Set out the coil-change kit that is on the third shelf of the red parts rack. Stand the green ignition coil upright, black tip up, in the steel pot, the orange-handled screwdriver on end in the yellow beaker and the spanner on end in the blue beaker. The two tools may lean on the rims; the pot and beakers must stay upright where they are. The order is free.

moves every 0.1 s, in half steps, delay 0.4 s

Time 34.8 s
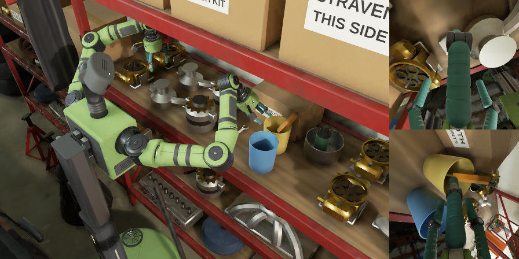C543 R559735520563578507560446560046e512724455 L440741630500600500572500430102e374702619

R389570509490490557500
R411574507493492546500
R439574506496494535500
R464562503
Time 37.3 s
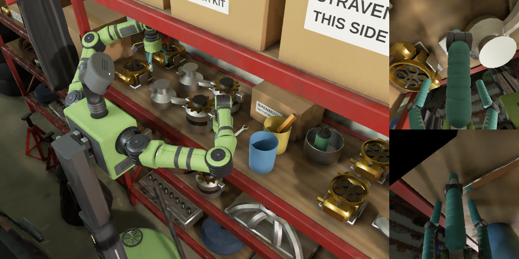C543 R519777523500600500570500571059e512730454 L440741630500600500572500430102e374702619

hold
R502492499
R502480499499498498500
R508460493499494494500
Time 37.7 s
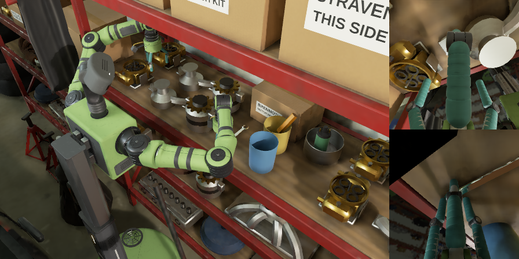C543 R519777523500600500570500571038e512730454 L440741630500600500572500430102e374702619

R512442488497490490500
R523424477492482484500e496472498
R532416467489474478500e495466499
R537418464487470475500
R533432466486472476500
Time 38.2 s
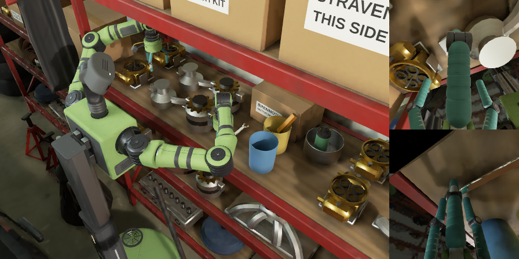C543 R519773522501600499569500573038e512729454 L440741630500600500572500430102e374702619

R526450473487480482500
R518468483490486487500
R508484490
hold
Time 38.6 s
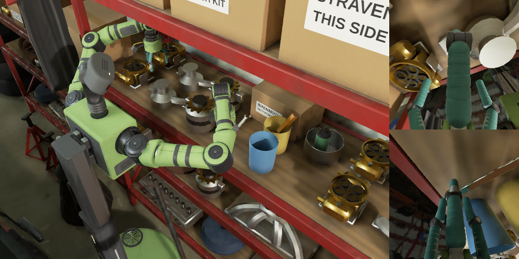C543 R525759517514599494557497582038e512724454 L440741630500600500572500430102e374702619

R502498499
hold
hold
R504490495498496497500e496488493
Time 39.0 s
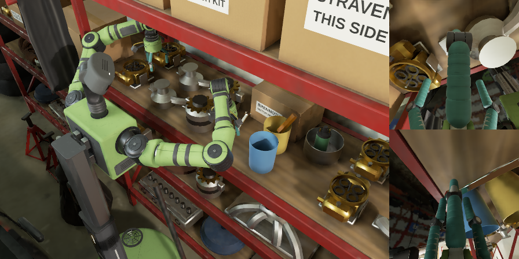C543 R527753514521597490550498587038e511722454 L440741630500600500572500430102e374702619

R512478488495490491500e493480492
R524454474488478484500e487464487
R536434460479470477500e480450482
R550414447470460469500e468430475
R557404440463456466500e464430470
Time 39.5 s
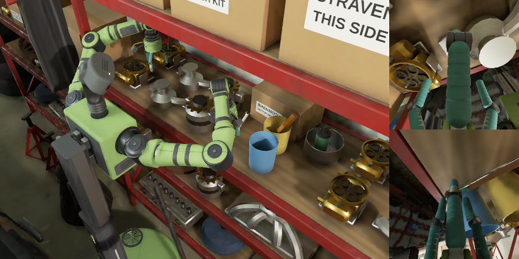C543 R528753513522597490550498587038e511721454 L440741630500600500572500430102e374702619

R561398435458452465500e460434468
R562396432452452466500e463448469
R562396432447454466500e465460469
R559400435443456467500e471474471
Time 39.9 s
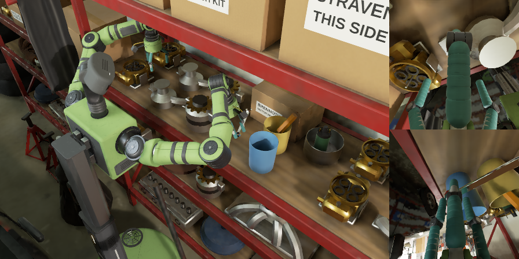C543 R534743508535592484535503594038e508713451 L440741630500600500572500430102e374702619

R556406438440458470500
R554412442435460474500
R551420449433462477500e497516479
R548430455430464481500e505528485
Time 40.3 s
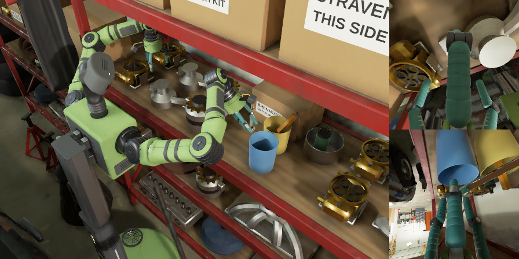C543 R544726496558577474509525596038e501704445 L440741630500600500572500430102e374702619

R540448469430466488500e513536490
R531470486430470496500e515534498
R523514512432472503500e520534507
R518558534437474512500e523532514
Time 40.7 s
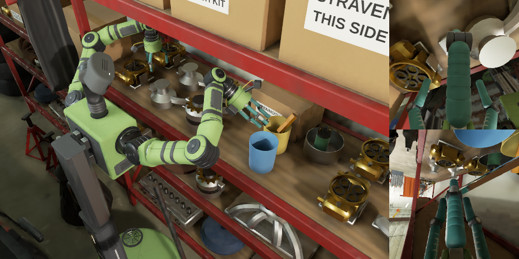C543 R554710485576555465493559580038e498703441 L440741630500600500572500430102e374702619

R519596543449478516500
R522616540461484516500
R523620531475488513500
R520610521485492509500
